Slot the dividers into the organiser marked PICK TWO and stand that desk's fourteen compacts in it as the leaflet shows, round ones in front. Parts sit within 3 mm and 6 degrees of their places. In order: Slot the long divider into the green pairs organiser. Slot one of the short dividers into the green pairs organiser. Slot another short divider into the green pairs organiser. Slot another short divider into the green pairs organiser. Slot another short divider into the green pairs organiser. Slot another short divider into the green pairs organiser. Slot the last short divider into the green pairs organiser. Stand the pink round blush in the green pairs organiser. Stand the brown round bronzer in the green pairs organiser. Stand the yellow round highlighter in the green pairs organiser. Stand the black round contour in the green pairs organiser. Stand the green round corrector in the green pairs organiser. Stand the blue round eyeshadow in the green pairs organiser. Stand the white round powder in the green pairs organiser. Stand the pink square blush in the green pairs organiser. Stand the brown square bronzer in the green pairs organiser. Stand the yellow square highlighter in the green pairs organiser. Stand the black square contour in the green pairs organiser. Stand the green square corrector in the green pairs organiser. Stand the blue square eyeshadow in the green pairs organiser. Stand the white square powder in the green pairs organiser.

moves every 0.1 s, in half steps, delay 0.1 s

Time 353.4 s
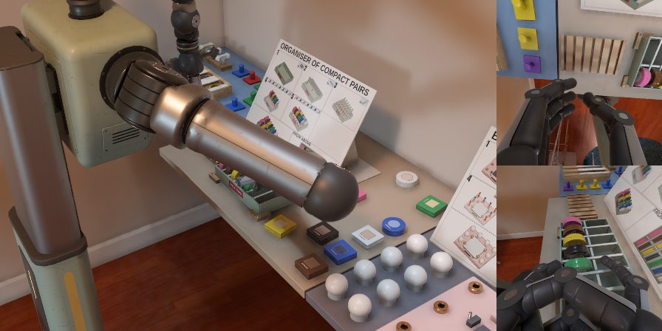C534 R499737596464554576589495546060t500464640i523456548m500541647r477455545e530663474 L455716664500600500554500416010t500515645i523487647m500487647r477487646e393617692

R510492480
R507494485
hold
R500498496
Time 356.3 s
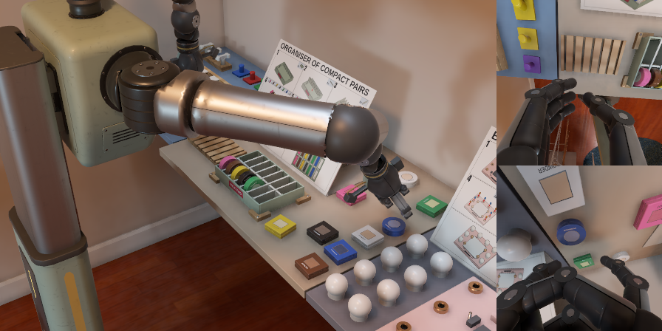C534 R582738565543585531457490590060t500464640i523456548m500541647r477455545e537638478 L455716663500600500554500416010t500515645i523487647m500487647r477487646e393616692

R502498497
R499498497499500497500
hold
hold
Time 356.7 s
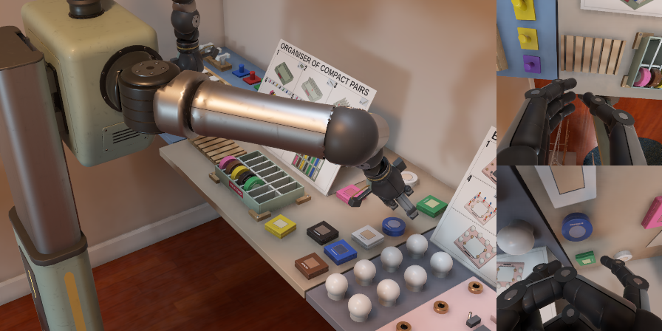C534 R584738564545584531454493588060t500464640i523456548m500541647r477455545e537638477 L455716663500600500554500416010t500515645i523487647m500487647r477487646e393616692

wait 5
R497498501
hold
hold
hold
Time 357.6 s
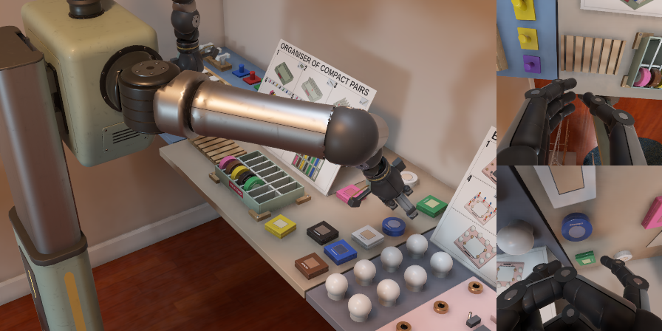C534 R584738564546584531454493588060t500464640i523456548m500541647r477455545e537638477 L455716663500600500554500416010t500515645i523487647m500487647r477487646e393616692

R492508497500502500500
R486522496500506500500
R478538493500510500500
R475550491500512500500
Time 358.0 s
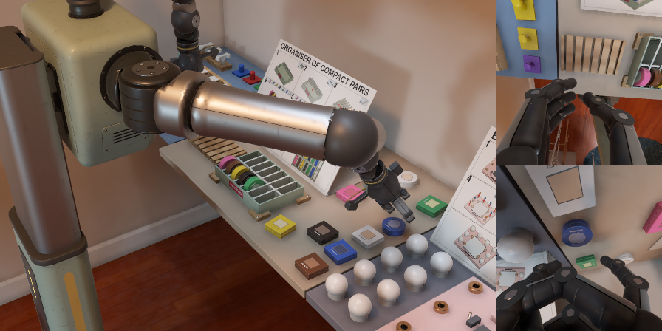C534 R582742564546584529457493590060t500464640i523456548m500541647r477455545e537640478 L455716663500600500554500416010t500515645i523487647m500487647r477487646e393616692

R481550493500510500500
R490540496
R497526498e503512514
R498516499e504504509
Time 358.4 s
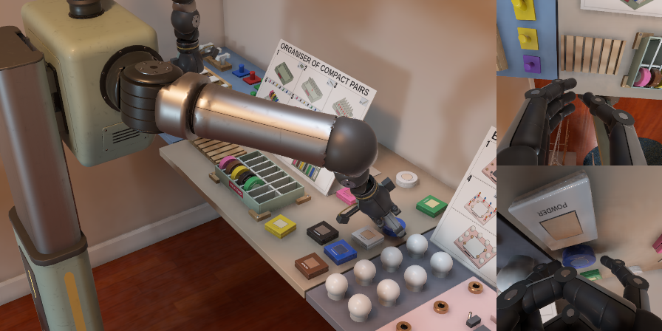C534 R579752562548584526462493592060t500464640i523456548m500541647r477455545e537645480 L455716664500600500554500416010t500515645i523487647m500487647r477487646e393616692

R500506500e502504508
R498504499e501504506
Rt500501499e501504503
Rt500503498
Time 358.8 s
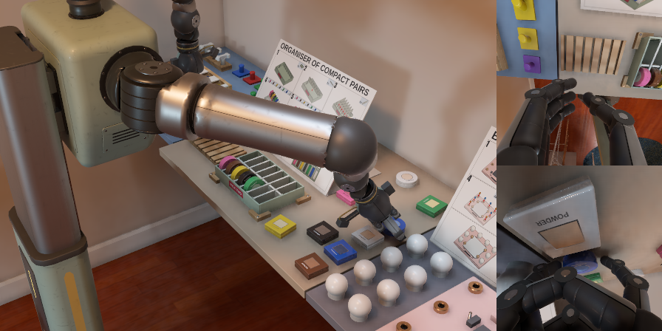C534 R579754562548584526462493592059t500464640i523456548m500541647r477455545e537646481 L455716663500600500554500416010t500515645i523487647m500487647r477487646e393616692

hold
hold
Rt500503499m500492500
Rt500501501m500487500
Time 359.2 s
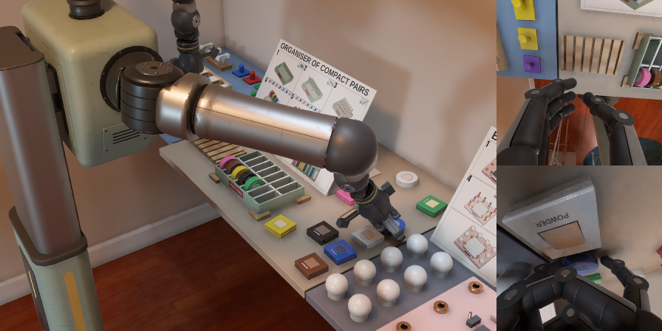C534 R579754562548584527462493592056t500467638i523456548m500541647r477455545e537646481 L455716664500600500554500416010t500515645i523487647m500487647r477487646e393617692

hold
Rt500501501m500488499
Rt500503499m500485498
Rm500486497
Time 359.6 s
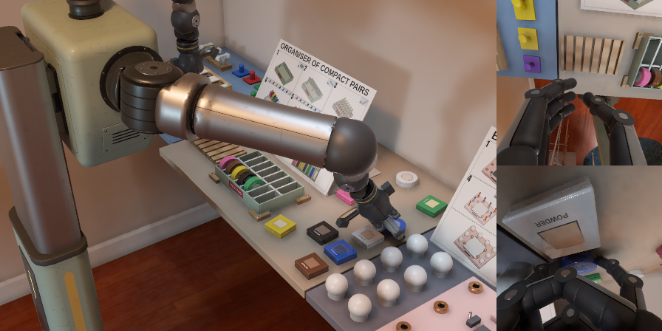C534 R579754562548584527462493592049t500466639i523456548m500532647r477455545e537646481 L455716664500600500554500416010t500515645i523487647m500487647r477487646e393617692

hold
Rt500505499
Rm500489498
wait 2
R498480499502504504500
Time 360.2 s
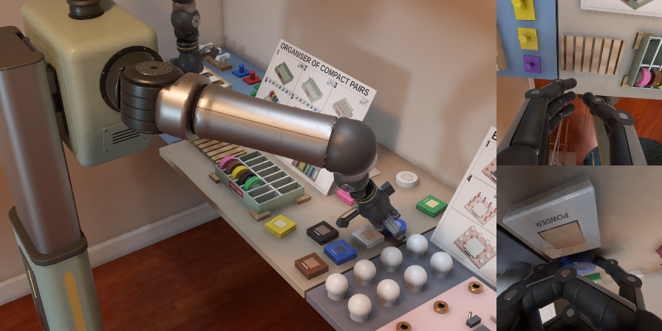C534 R579754562548584527462493592048t500465639i523456548m500531647r477455545e537646481 L455716664500600500554500416010t500515645i523487647m500487647r477487646e393617692

R496460500504506509500
R489450503506510513500
R477454507507512519500e502474501
R462462516509518527500
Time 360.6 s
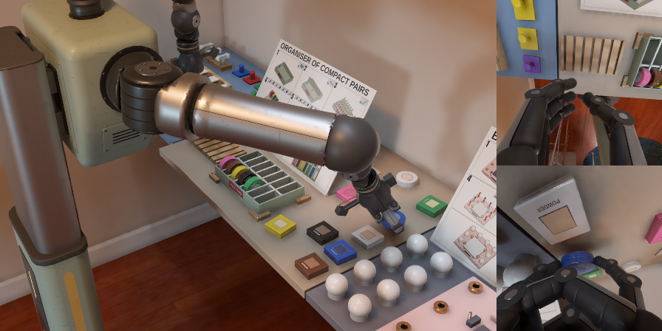C534 R577746563543586527468487594048t500465639i523456548m500531647r477455545e537643479 L455716663500600500554500416010t500515645i523487647m500487647r477487646e393617692

R443474523511522535500
R424480531514526542500
R412482535515530547500
R408486534516532550500
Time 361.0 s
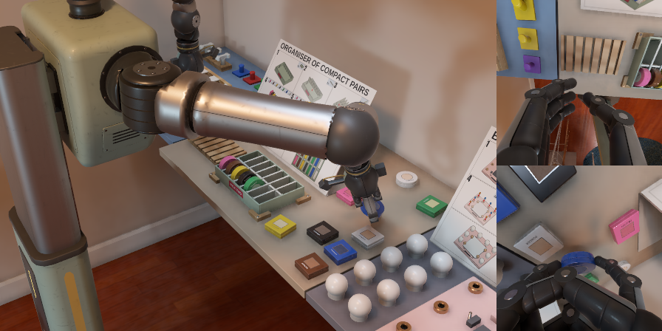C534 R563741568523593529490472596048t500465639i523456548m500531647r477455545e537640480 L455716664500600500554500416010t500515645i523487647m500487647r477487646e393616692

R406486533518532551500
R408486534519532549500e498510496
R407486536519532549500e497510493
R407484536519532549500
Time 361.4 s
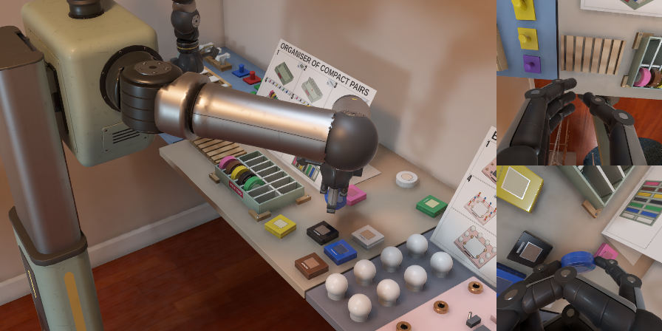C534 R543738576497592539526463589048t500465639i523456548m500531647r477455545e537642480 L455716664500600500554500416010t500515645i523487647m500487647r477487646e393616692

R406486533517532548500
R407486532519532549500
R409488533519530549500
R412490532519530549500
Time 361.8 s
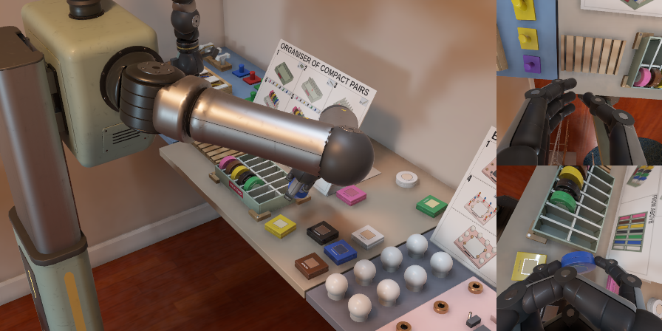C534 R522735584476581553559469574048t500465639i523456548m500531647r477455545e535647476 L455716664500600500554500416010t500515645i523487647m500487647r477487646e393617692

R415494530519532549500
R426500524518530547500
R441504520517526541500e483534485
R465506511511520528500
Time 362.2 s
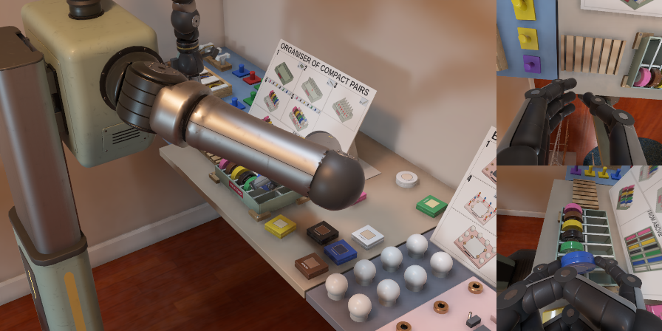C534 R505734591464563569582487555048t500465639i523456548m500531647r477455545e531656472 L455716664500600500554500416010t500515645i523487647m500487647r477487646e393617692

R483508504507512516500
R496506500505506508500
R498504499502502504500
R498502499501500503500
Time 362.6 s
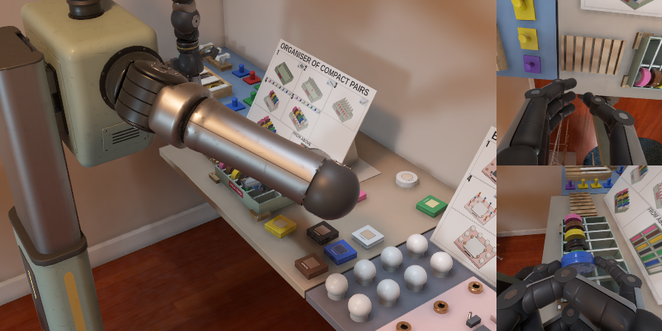C534 R502735592463555575588494548048t500465639i523456548m500531647r477455545e530659470 L455716664500600500554500416010t500515645i523487647m500487647r477487646e393617692

R498500499502500501500
R499500497502502501500
hold
hold
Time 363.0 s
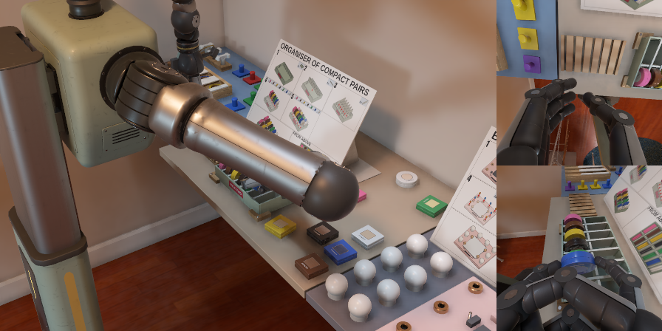C534 R502735592463554575588495547048t500465639i523456548m500531647r477455545e529660470 L455716664500600500554500416010t500515645i523487647m500487647r477487646e393617692

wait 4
R499502502t500504499m500493499
R501506503499500502500
R502512501
R500516500501498503500
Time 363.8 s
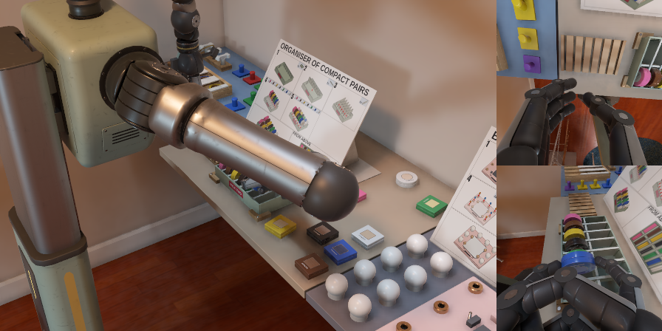C534 R502736592462554575588496547049t500465639i523456548m500531648r477455545e529660470 L455716664500600500554500416010t500515645i523487647m500487647r477487646e393617692

R498520499
R497522501500500500500
R497520501
R498514499
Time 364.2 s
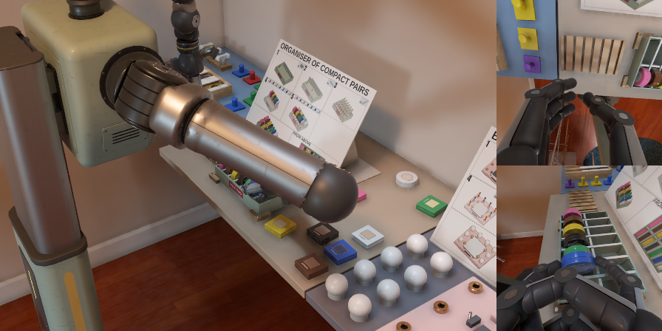C534 R502741593461554575588497548049t500465639i523456548m500531648r477455545e529663472 L455716664500600500554500416010t500515645i523487647m500487647r477487646e393617692

R498510499
R498508499
hold
hold
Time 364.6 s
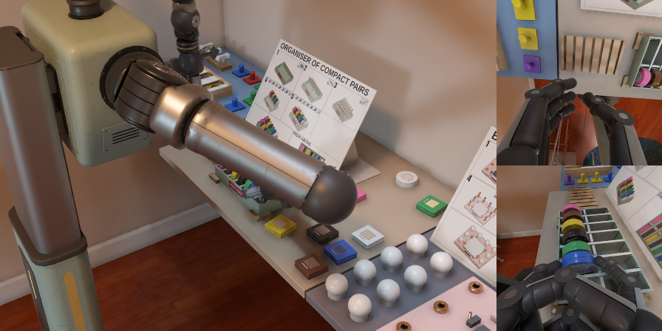C534 R502743593461554575588497548049t500465639i523456548m500531648r477455545e529664473 L455716664500600500554500416010t500515645i523487647m500487647r477487646e393617692

R498498499
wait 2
Rt500497500m500503500
hold
Rm500503500
Rt500498500i500500499m500503500
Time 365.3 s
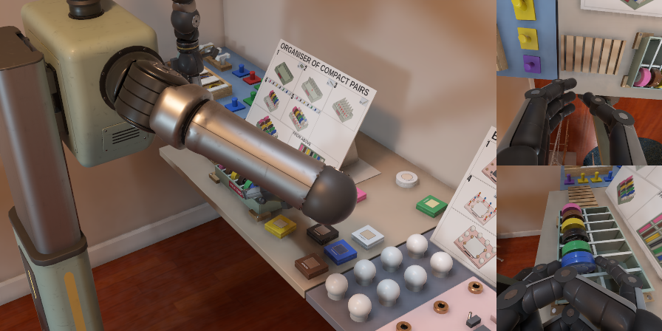C534 R502744593461554575588497548052t500463639i523456548m500533648r477455545e529664473 L455716664500600500554500416010t500515645i523487647m500487647r477487646e393617692

Ri500500499
Ri500501500
Ri500501500m500502500
Ri500501500
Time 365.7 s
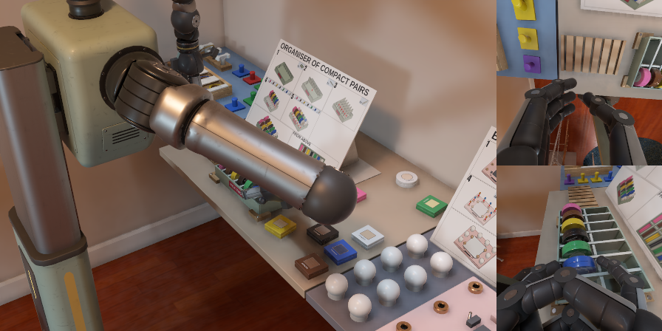C534 R502744593461554575588497548056t500462639i523456548m500535648r477455545e529664473 L455716664500600500554500416010t500515645i523487647m500487647r477487646e393617692

Ri500500499
Ri500500499m500501499
hold
Rm500502500
Rm500503500
hold
hold
Rm500502500
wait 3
R498500499501500498500
R497500501502502497500
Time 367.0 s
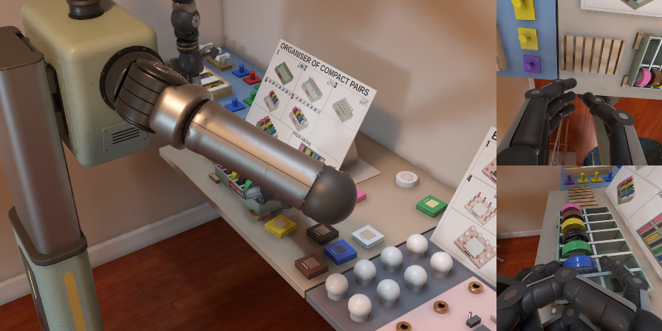C534 R502744593461554575588497548061t500462639i523456548m500541647r477455545e529664473 L455716664500600500554500416010t500515645i523487647m500487647r477487646e393617692

hold
hold
R498498499499500497500
hold
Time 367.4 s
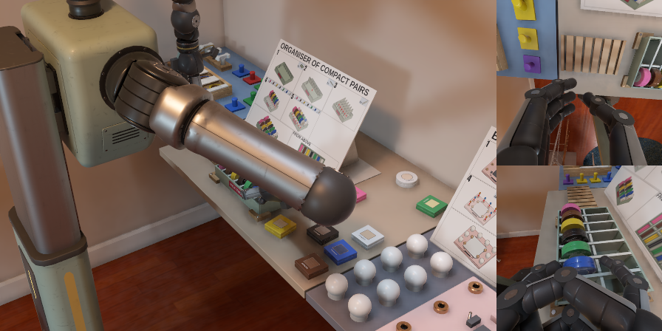C534 R502744593463554576588495547061t500462639i523456548m500541647r477455545e529665473 L455716664500600500554500416010t500515645i523487647m500487647r477487646e393617692

hold
hold
Rt500510500m500487500
hold
Rm500488500
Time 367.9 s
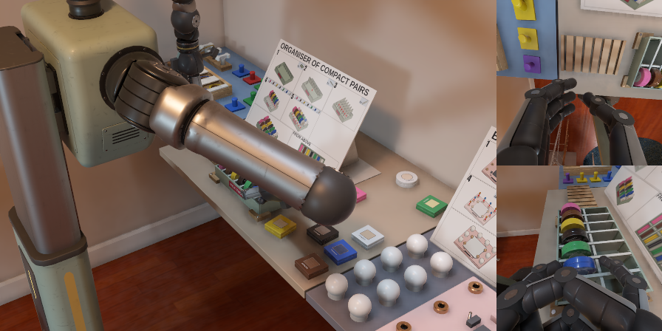C534 R502744593463554576588494547053t500465639i523456548m500535647r477455545e529665473 L455716664500600500554500416010t500515645i523487647m500487647r477487646e393617692

hold
Rt500506498m500494499
Rt500506497m500491498
Rm500487497
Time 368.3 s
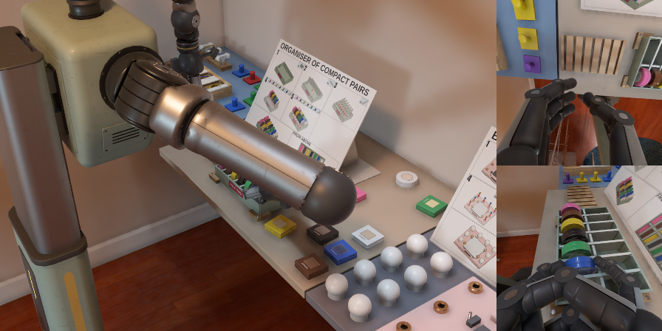C534 R502744593463554576588494547041t500471639i523456548m500530647r477455545e529665473 L455716664500600500554500416010t500515645i523487647m500487647r477487646e393617692

Rm500485496
Rm500485496
Rm500485496
hold
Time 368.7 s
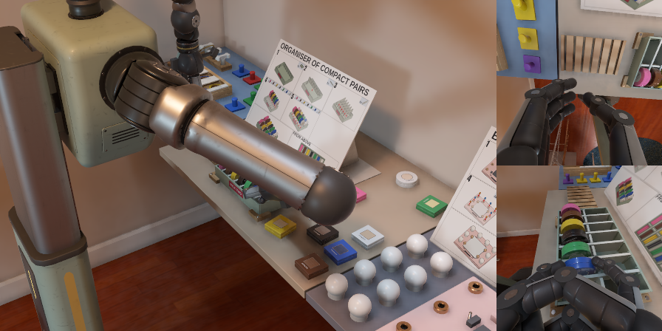C534 R502743593463554576588494547038t500470638i523456548m500526646r477455545e529664473 L455716664500600500554500416010t500515645i523487647m500487647r477487646e393617692

hold
Rm500501501
R497500498500502500500
R497500498500504500500m500501501
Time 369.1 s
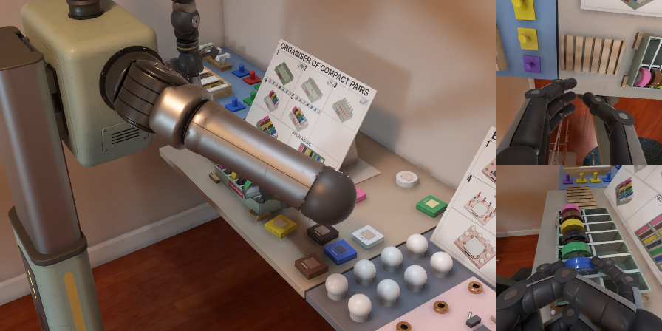C534 R502743593464554576588494547039t500470638i523456548m500527647r477455545e529664473 L455716664500600500554500416010t500515645i523487647m500487647r477487646e393617692

R498500499500508500500m500498499
Rm500496499
R499502497m500495499
hold
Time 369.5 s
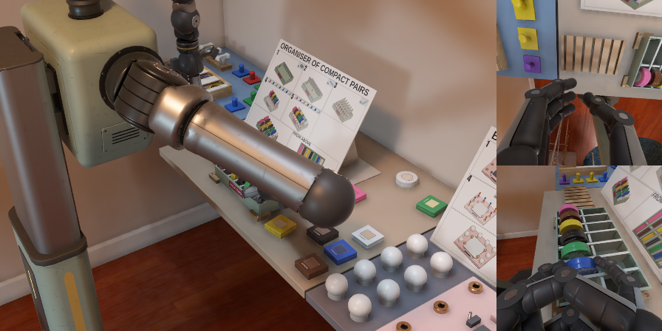C534 R502743593466554577590494543039t500472637i523456548m500530647r477455545e528665471 L455716664500600500554500416010t500515645i523487647m500487647r477487646e393617692

hold
R498502499t500492502m500505501
hold
hold
Rt500495501m500502499
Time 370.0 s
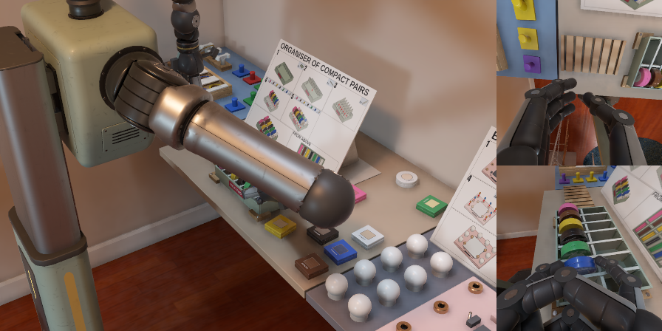C534 R502744593467554577590494543048t500467639i523456548m500533648r477455545e528665471 L455716664500600500554500416010t500515645i523487647m500487647r477487646e393617692

Rt500499500m500502499
hold
Rm500503500
hold
Rm500503500
hold
Rm500502499
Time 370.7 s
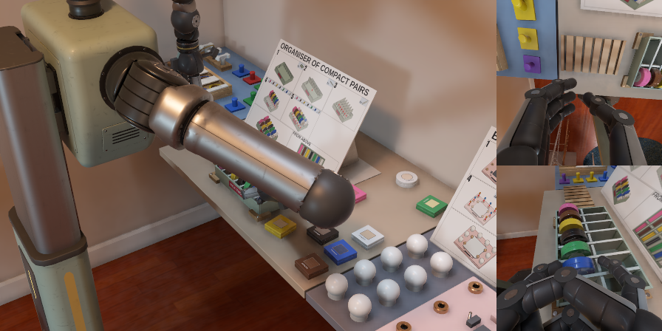C534 R502744593466554577590494543055t500465639i523456548m500538647r477455545e528665471 L455716664500600500554500416010t500515645i523487647m500487647r477487646e393617692

Rm500502499
R498496499t500499501m500503499
R499486497
R499476497m500502500
R500474496
R501476494
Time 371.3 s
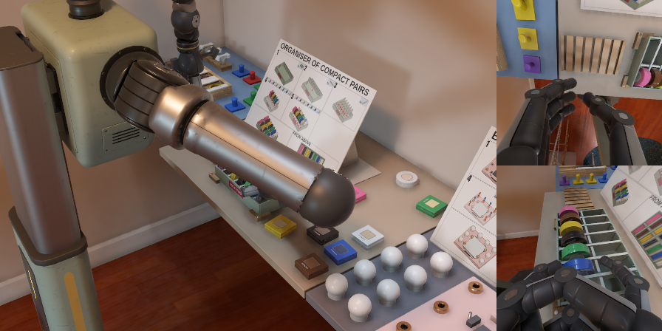C534 R502741593467554577590494543059t500464640i523456548m500541646r477455545e528664470 L455716664500600500554500416010t500515645i523487647m500487647r477487646e393617692

R505480489
R508484484
R511486479
R513488475
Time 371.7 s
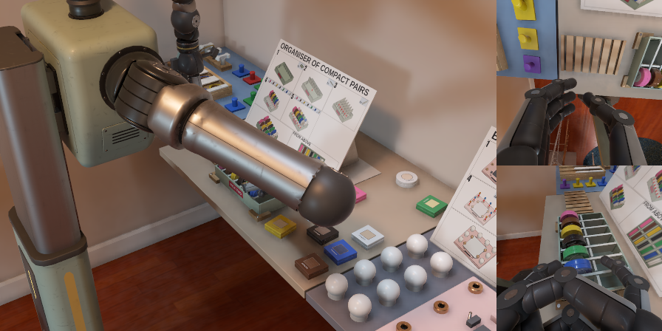C534 R503737591467554577590494543059t500464640i523456548m500541646r477455545e528661467 L455716664500600500554500416010t500515645i523487647m500487647r477487646e393617692

R511492479
R507496485
hold
R502498497
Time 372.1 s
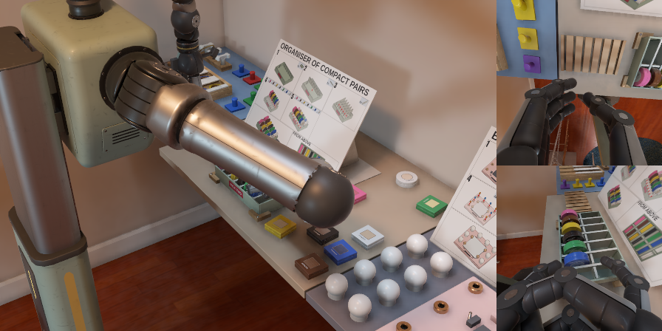C534 R506735586467554577590494543059t500464640i523456548m500541646r477455545e526659464 L455716663500600500554500416010t500515645i523487647m500487647r477487646e393617692

hold
R498498499
hold
hold
R519498500499496494500e510490511
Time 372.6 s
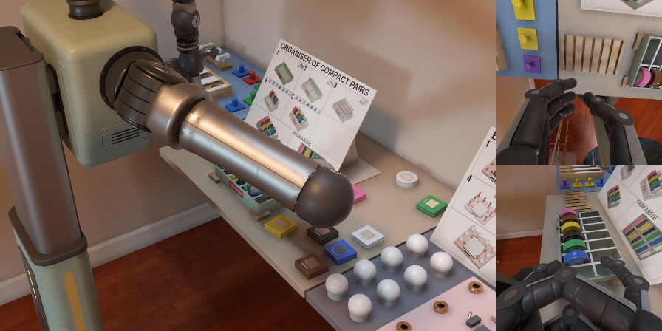C534 R506735586467554577590494543059t500464640i523456548m500541646r477455545e526658464 L455716664500600500554500416010t500515645i523487647m500487647r477487646e393617692

R546500502497492489500
R583500507493488481500
R611502508490482475500
R626500510490478470500
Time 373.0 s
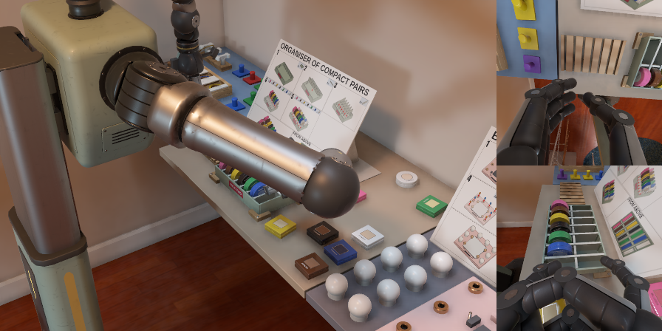C534 R519736587467560573586486550059t500464640i523456548m500541646r477455545e529656467 L455716663500600500554500416010t500515645i523487647m500487647r477487646e393617692

R623500511490478468500e535472564
R621498517487476464500e539466581
R614498521484472457500e535464588
R599498526484468454500e531464595
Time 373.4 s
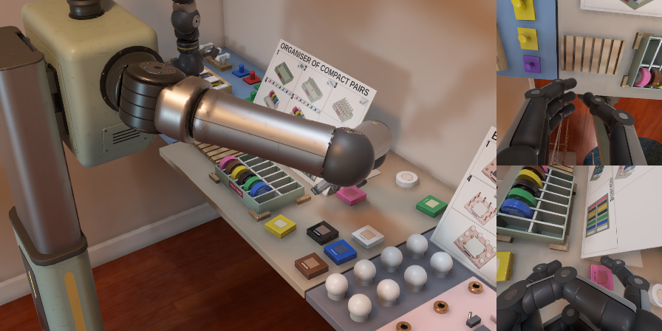C534 R546737590472573562570471566059t500464640i523456548m500541646r477455545e536650480 L455716663500600500554500416010t500515645i523487647m500487647r477487646e393617692

R587498531483468452500e525462596
R575498530484468450500
R568500531484468450500
R561500531483468452500
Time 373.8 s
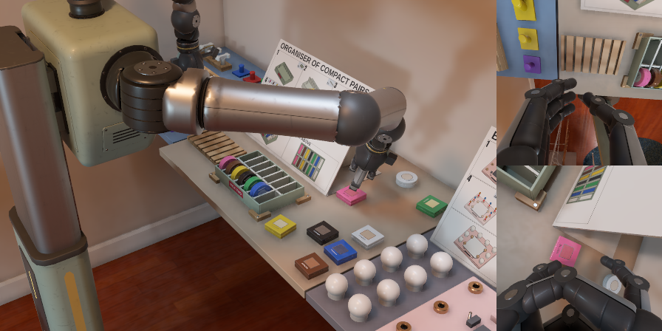C534 R566737597487587547538460583059t500464640i523456548m500541646r477455545e541642499 L455716664500600500554500416010t500515645i523487647m500487647r477487646e393616692

R560500533483468452500
R561500531483468452500
R561500531483468452500
R561500531484468450500e492486570
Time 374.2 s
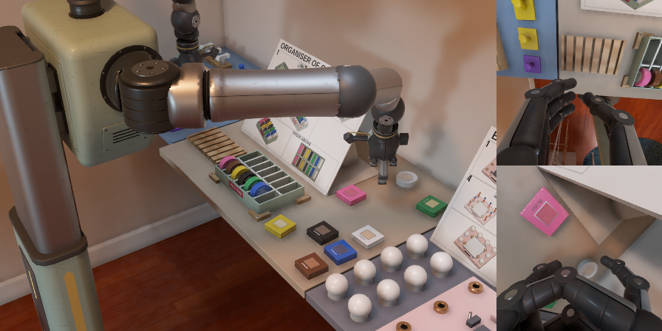C534 R580737604509593536502464593059t500464640i523456548m500541646r477455545e542638515 L455716664500600500554500416010t500515645i523487647m500487647r477487646e393616692

R559502530486468451500e491490567
R559500530485468453500e488506556 Le506498499
R557502529485468453500e487518551
R543504522488476462500e490522539
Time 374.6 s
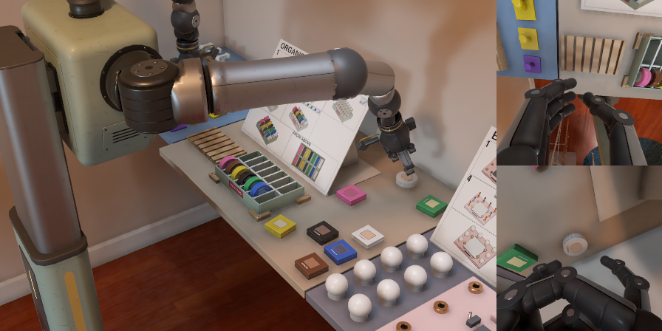C534 R594738611533589531468480593059t500464640i523456548m500541646r477455545e540635528 L455716664500600500554500416010t500515645i523487647m500487647r477487646e393616692

R531502515493482474500e493522526
R517502506496490483500e495520511
R506500501498496492500e497516505
R501500498
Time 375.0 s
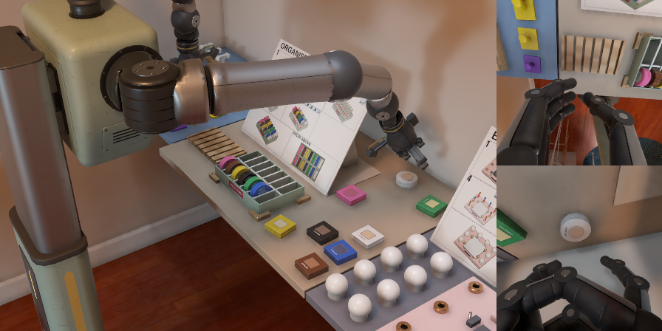C534 R601738614545584531454492589059t500464640i523456548m500541646r477455545e538639533 L455716664500600500554500416010t500515645i523487647m500487647r477487646e393616692

R499500497501500498500
hold
hold
hold
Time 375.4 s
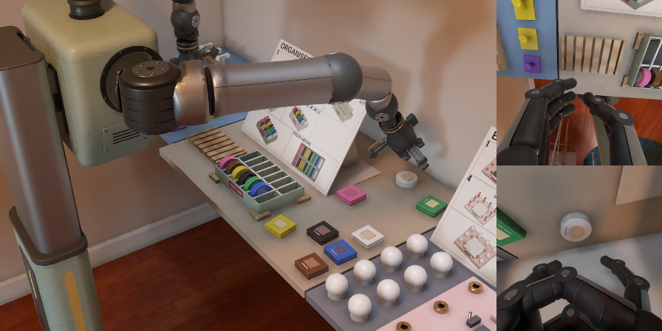C534 R601738614545584531454492589059t500464640i523456548m500541646r477455545e538640533 L455716664500600500554500416010t500515645i523487647m500487647r477487646e393616692

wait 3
R499498497
hold
hold
R496504495500496500500
R491514492500492500500
R486526489500488500500
R483536485500484500500
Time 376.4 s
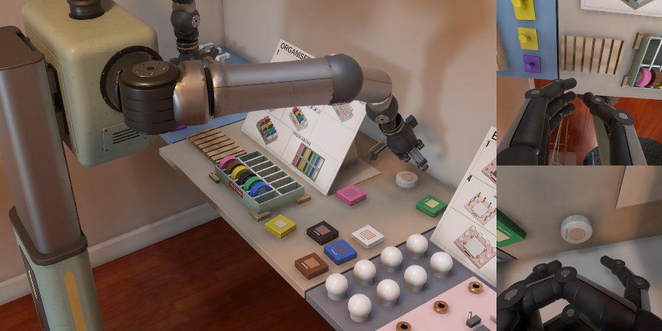C534 R600740614545584532452492587059t500464640i523456548m500541646r477455545e538640532 L455716664500600500554500416010t500515645i523487647m500487647r477487646e393616692

R484542488500484500500
R488542493500488500500
R493536496e494538499
R496528495
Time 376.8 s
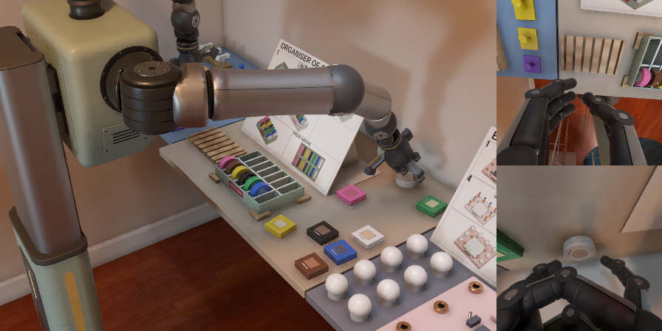C534 R597749612541584536443493582059t500464640i523456548m500541646r477455545e539645529 L455716664500600500554500416010t500515645i523487647m500487647r477487646e393616692

R498518496
R499510497
hold
R498500499
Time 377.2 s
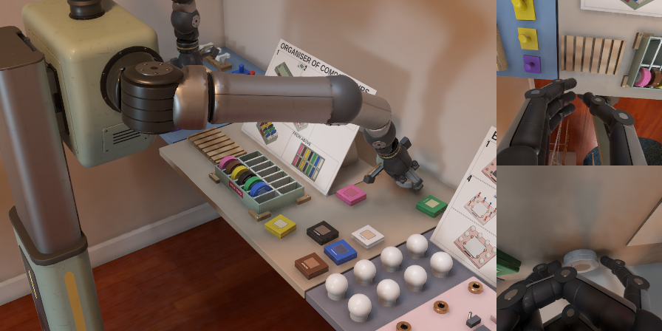C534 R597754611541584536442493581059t500464640i523456548m500541646r477455545e538650529 L455716664500600500554500416010t500515645i523487647m500487647r477487646e393616692

R498500499t500501499
Rt500502499
Rt500503498
hold
Rt500501499m500490500
Rt500502501m500488500
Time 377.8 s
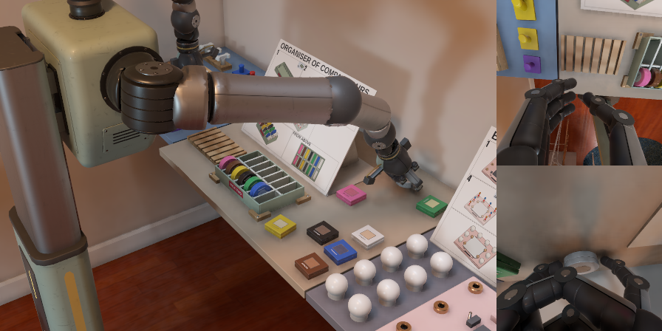C534 R597754612541584536442493581057t500467638i523456548m500541646r477455545e538650529 L455716664500600500554500416010t500515645i523487647m500487647r477487646e393616692

Rt500501501m500488500
Rt500502501m500489500
Rt500505499m500488499
Rt500506498
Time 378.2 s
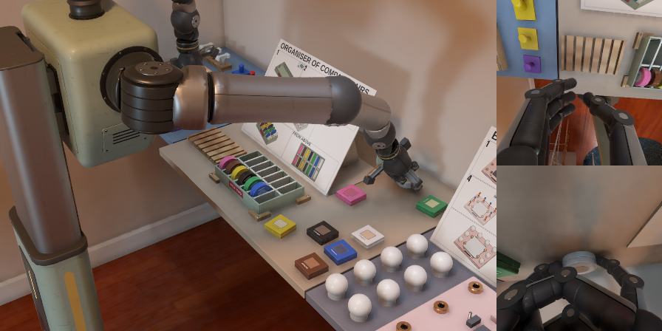C534 R597754612541584537442492581049t500466639i523456548m500533647r477455545e538650529 L455716664500600500554500416010t500515645i523487647m500487647r477487646e393616692

hold
hold
hold
hold
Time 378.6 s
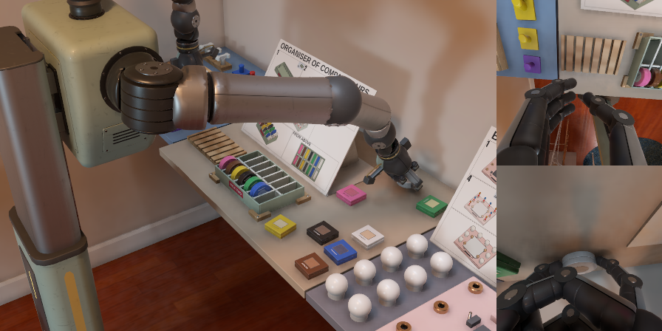C534 R597754612541584537442492581048t500467639i523456548m500533648r477455545e538650529 L455716664500600500554500416010t500515645i523487647m500487647r477487646e393616692

R499478497502502504500
R498458496504506509500
R491448492505512515500
R477456483503516521500
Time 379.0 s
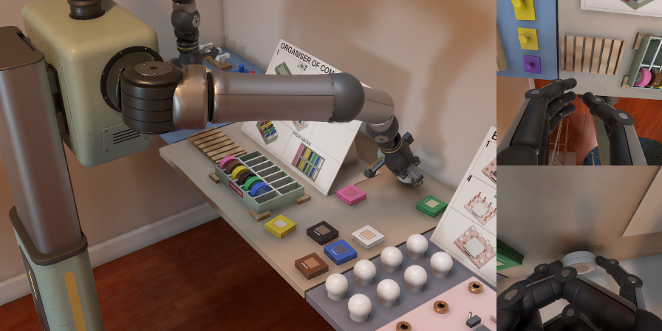C534 R597749611538585537446488583048t500467638i523456548m500533648r477455545e539647527 L455716664500600500554500416010t500515645i523487647m500487647r477487646e393616692

R459462472505520529500
R441474459507526538500
R428480446510532544500e509488440
R414484437512534550500
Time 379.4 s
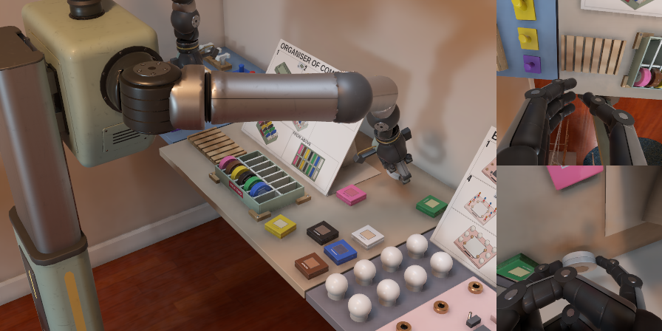C534 R586742604523591535466474590048t500467638i523456548m500533648r477455545e541643519 L455716664500600500554500416010t500515645i523487647m500487647r477487646e393616692

R410486437512536552500
R406488439512536552500
R401486448512536552500
R395488456511536554500e487514426
